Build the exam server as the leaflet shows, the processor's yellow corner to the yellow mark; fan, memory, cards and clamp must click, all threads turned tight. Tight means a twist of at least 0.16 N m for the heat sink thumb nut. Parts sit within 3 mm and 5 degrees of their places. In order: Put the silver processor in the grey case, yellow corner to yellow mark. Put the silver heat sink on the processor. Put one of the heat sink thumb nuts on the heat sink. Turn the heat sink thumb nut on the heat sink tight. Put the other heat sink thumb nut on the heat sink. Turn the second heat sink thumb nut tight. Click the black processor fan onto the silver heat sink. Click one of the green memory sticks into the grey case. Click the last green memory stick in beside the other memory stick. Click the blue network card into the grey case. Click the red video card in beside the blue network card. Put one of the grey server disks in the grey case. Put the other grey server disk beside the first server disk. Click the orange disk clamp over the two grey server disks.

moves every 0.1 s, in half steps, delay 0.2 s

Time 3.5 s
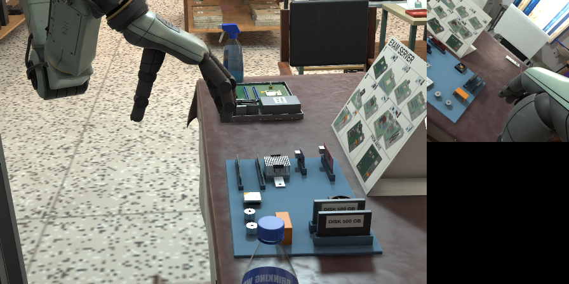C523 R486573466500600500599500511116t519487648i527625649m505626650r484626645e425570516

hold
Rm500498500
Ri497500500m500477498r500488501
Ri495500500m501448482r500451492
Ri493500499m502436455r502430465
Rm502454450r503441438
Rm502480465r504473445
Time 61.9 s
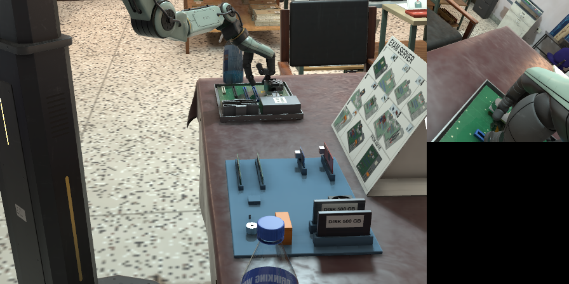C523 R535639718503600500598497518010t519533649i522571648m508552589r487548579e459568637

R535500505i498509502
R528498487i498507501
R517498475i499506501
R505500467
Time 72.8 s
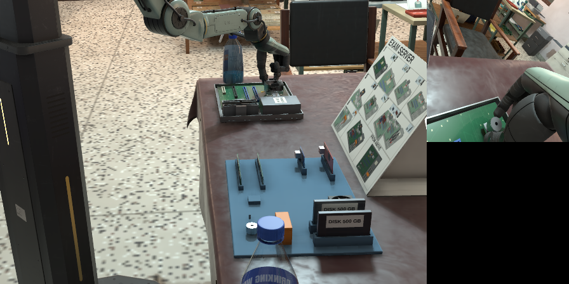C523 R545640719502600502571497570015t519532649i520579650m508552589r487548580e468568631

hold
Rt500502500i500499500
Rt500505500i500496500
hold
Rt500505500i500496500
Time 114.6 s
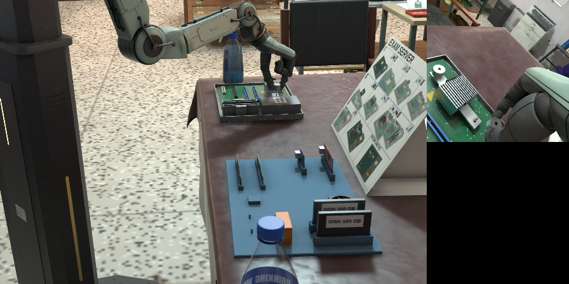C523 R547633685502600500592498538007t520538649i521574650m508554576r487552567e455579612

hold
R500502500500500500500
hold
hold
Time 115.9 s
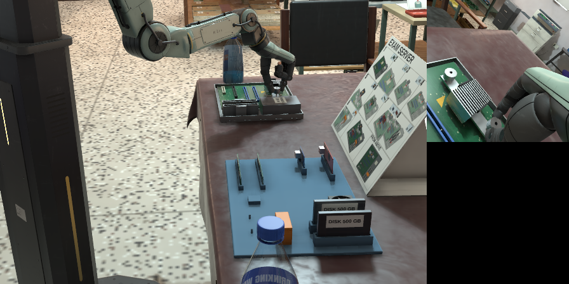C523 R547637687502600501592498539007t520538649i521574650m508554576r487552567e455579613

R500512500
hold
hold
R500504500
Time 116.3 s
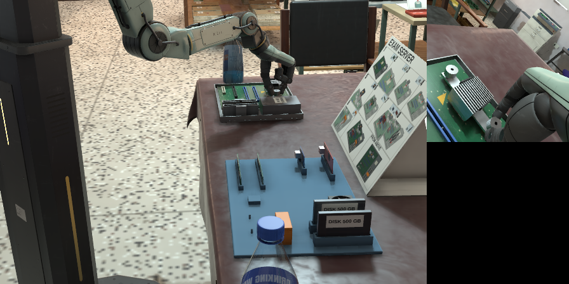C523 R547639687502600501592498539007t520538649i521573650m508554576r487552567e455579613

hold
R500504500500504500500
R500504500500522500500
R500504500500542500500
R500504500500552500500t502515495i502486495
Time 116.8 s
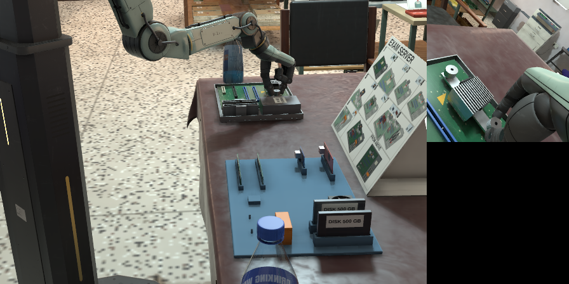C523 R547639687502600501593497536007t520538649i521573650m508554576r487552567e455578614

R500504500498540499500t501507498i501493498
Rt501500500i500500501
R500502500499504502500t500499500i500501500
hold
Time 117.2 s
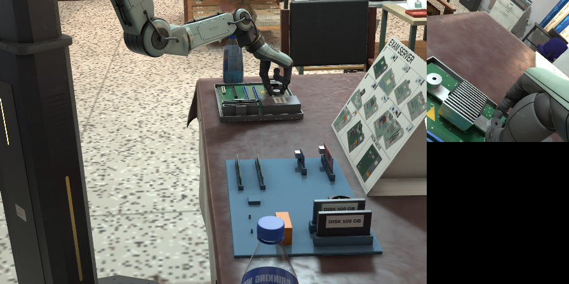C523 R547639687503600500600497506009t519537649i521574651m508554576r487552567e456577618

Rt500499500i500500499
Rt500499500i500501500
Rt500495500i499505500m500500501r500499501
Ri499506500m500498505r500498506
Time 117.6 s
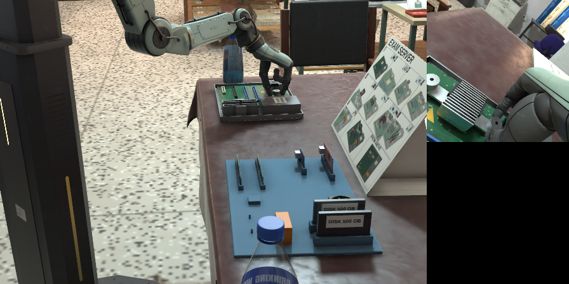C523 R547639687502600500600498506011t519535649i521575650m508554576r487552567e456577619

Rt500498500i499504500m500496507r500497508
Ri500501500m500500506r500497508
Ri500499500m500500504r500499506
Rt500501500m500500503r500500504
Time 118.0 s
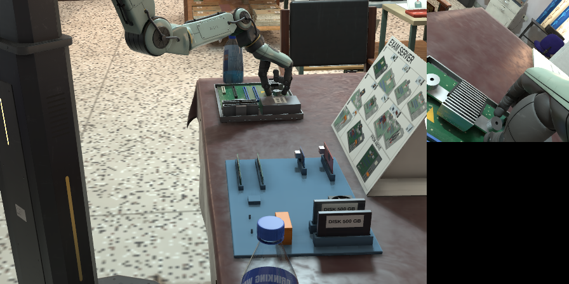C523 R547639687502600500600498506016t519531649i520581650m508551582r487549574e456577619

R489500488m499500503
R473504472m499500503
R464504471m500500503r500500501
R465502484i500497499m500500503
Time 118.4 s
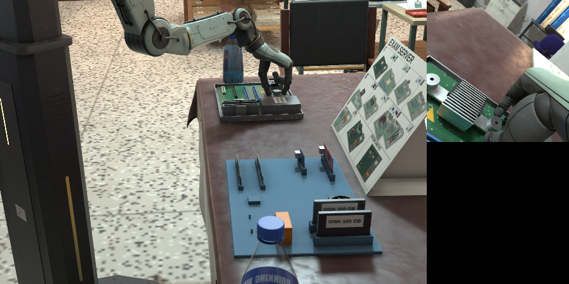C523 R545639685502600500600498506015t519532649i520581650m508552586r487549579e453579616

R472502503i501496499
R476502518i501496499m500501502
R487500530
R498500542i501494499
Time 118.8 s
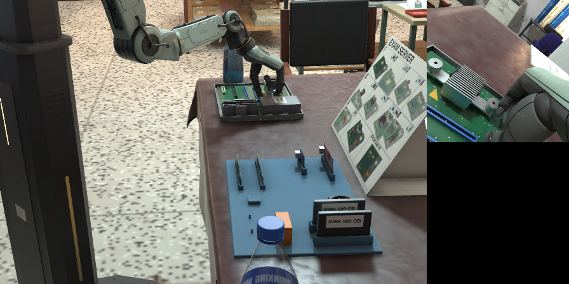C523 R538640682503600500600497505016t519533649i520583650m508552589r487549580e449580613

R511500551
R530504545i499505502
R537504520i499509502
R534500496i499508502
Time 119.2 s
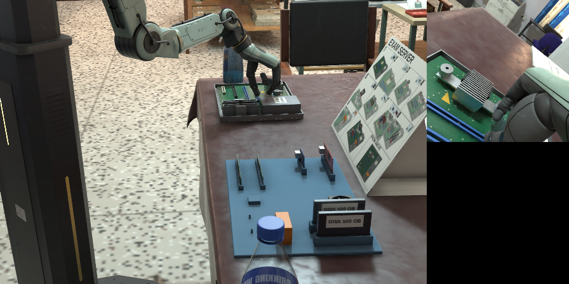C523 R538639690503600500600497505010t519533649i522571648m508552590r487549580e453578618

R521498480i499506501
R509498472
R497500469
R488502468
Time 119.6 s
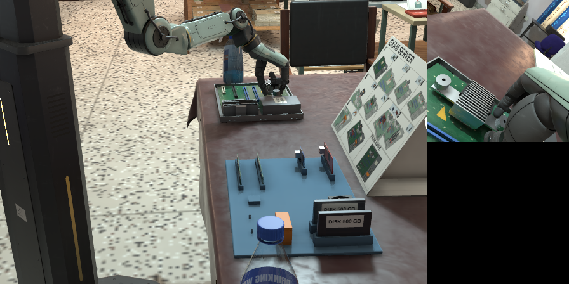C523 R545639688502600500600498506016t519533649i520583651m508552590r487549580e455577618

R479502474i500496499
R472500484i500495499
R471500500i500495499
R474500517i500496499
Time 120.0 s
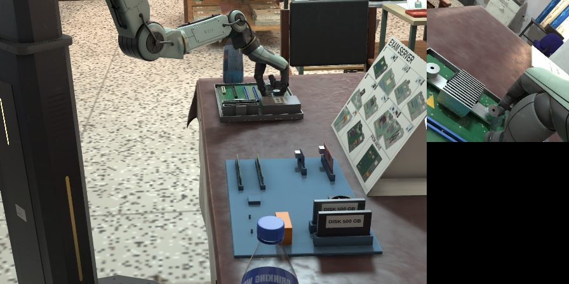C523 R541640682502600500600498506016t519533649i520582650m508552590r487549580e450580613

R485500529i500496499
R500500536
R516500537
R529502532i499506502
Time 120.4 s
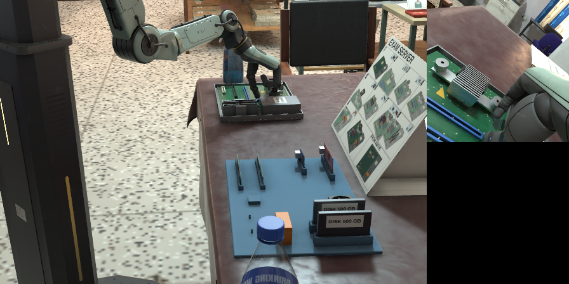C523 R537640685503600500600497505012t519533649i521575649m508552590r487549580e450580615

R535502519i498509502
R534502499i498511503
R526500483i498509502
R513498473
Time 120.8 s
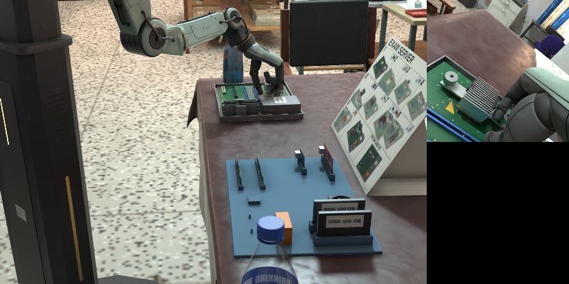C523 R542640691502600500600498506013t519533649i521576649m508552590r487549580e455577620

R500500468i499503500
R489500466i500500499
R480502472i500498499
R475500483i500496499
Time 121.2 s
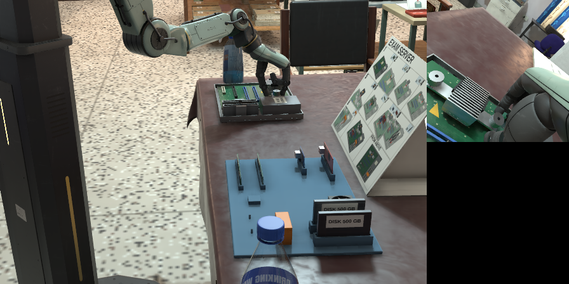C523 R543640684502600500600498506018t519533649i519585651m508552590r487549580e453579615

R474500499i500496499
R474500514i500496499
R483500525i500495499
R495500535
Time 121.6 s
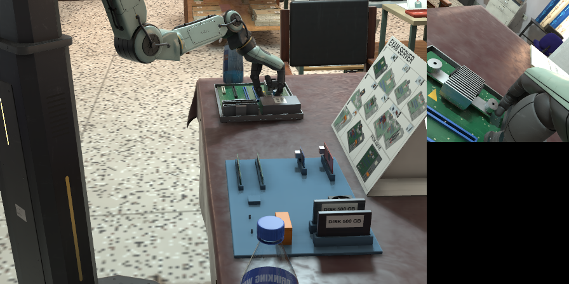C523 R539640682503600500600497506017t519533649i520584650m508552590r487549580e449580613

R511500544i500499500
R529502536i499504501
R535504519i498507502
R535502502i498509502
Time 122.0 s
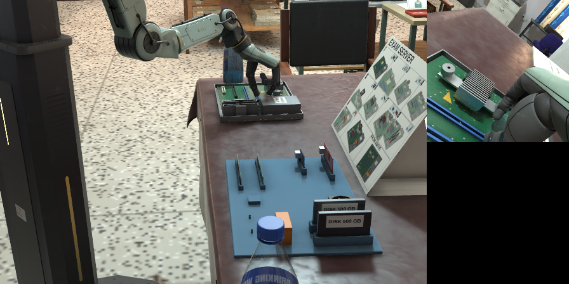C523 R538639689503600500600497506011t519533649i521573648m508552590r487549580e452578618

R526500486i498508502
R516498472i499507501
R502500468i499503500
R491500467
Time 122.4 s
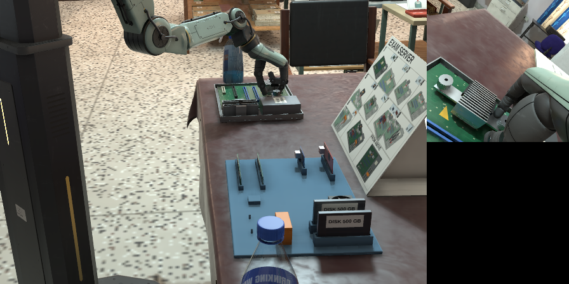C523 R544640689502600500600498506016t519533649i520582651m508552590r487549580e455577619

R481502471i500498500
R475500480i500496500
R480500491i500495499
R491500499
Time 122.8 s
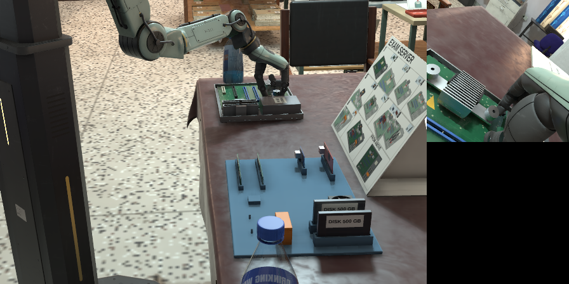C523 R541640682502600500600498506017t519533649i520584651m508552590r487549580e451580613

Ri500497499
Ri500498500
Ri500498500
R494500506
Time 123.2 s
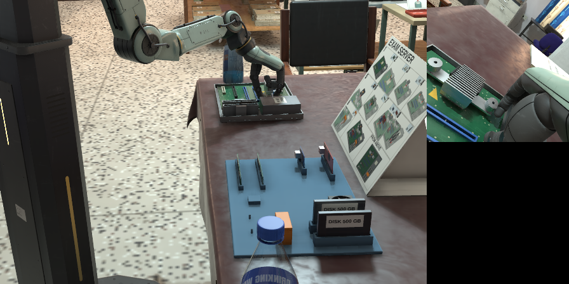C523 R540640682502600500600498506015t519533649i520580650m508552590r487549580e450580612

R483500515
R482500527i500497499
R492500540
R508500549
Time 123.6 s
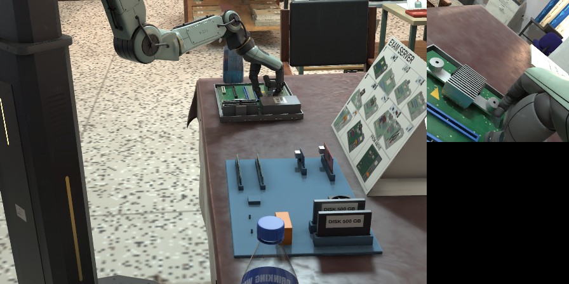C523 R538640682502600500600498505016t519533649i520581650m508552590r487549580e449580613

R527502542500496500500i499505501
R533504522i498508502
R533502501i498508502
R524498485i499505501
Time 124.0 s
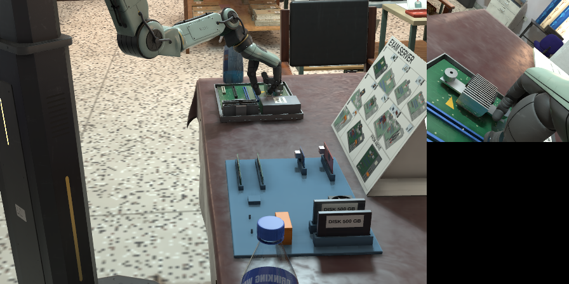C523 R540640691503600500600497506012t519533649i521575649m508552590r487549580e454577619

R512498475
R498500470
R489502466
R480502469i500497500
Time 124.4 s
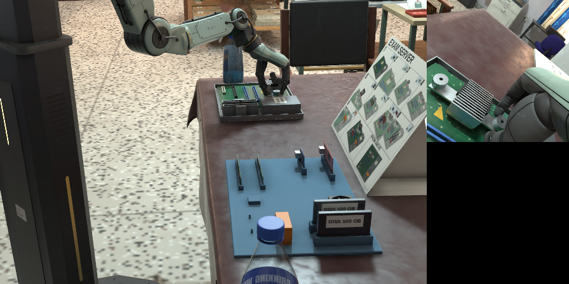C523 R544639687503600500600497506017t519533649i520584651m508552590r487549580e454578617

R472500481i500495499
R469500499i501494499
R474500514
R484500528i501494499
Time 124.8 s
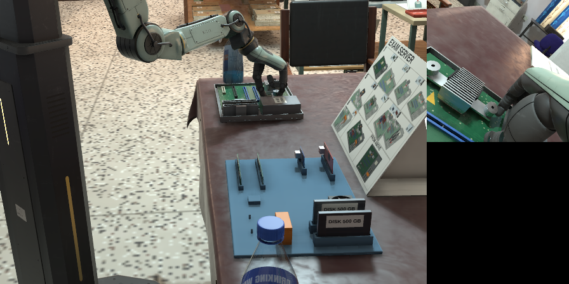C523 R540640682503600500600497506016t519533649i520583651m508552590r487549580e450580612

R496500541
R511500548
R528502541
R537504520i499508502
